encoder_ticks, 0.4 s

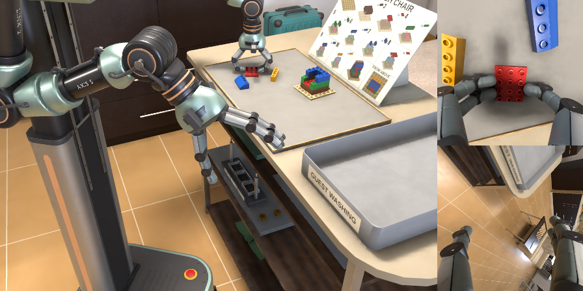R joints -23 1 139 0 -76 -4, 418 -240 243, 63 -1 -77, 77 9 63, 126, tips 0 -75 146, 12 74 147, -12 74 147. L joints -23 49 81 52 -61 5, 277 539 13, 0 0 -100, -98 -21 0, 40, tips 0 29 130, 12 -28 131, -12 -28 131. Torso joints 933. Base. Camera 551 -833 712, -23 78 -59, 96 26 -3
1784,2063,3626,2051,1182,2003,126,0,-75,146,12,74,147,-12,74,147,1785,2603,2971,2640,1352,2101,40,0,29,130,12,-28,131,-12,-28,131,933,0,0,2048

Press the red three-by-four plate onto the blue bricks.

1784,2063,3626,2051,1182,2003,126,0,-75,146,12,74,147,-12,74,147,1763,2636,3008,2661,1348,2131,26,0,22,127,12,-23,129,-12,-23,129,933,0,0,2048
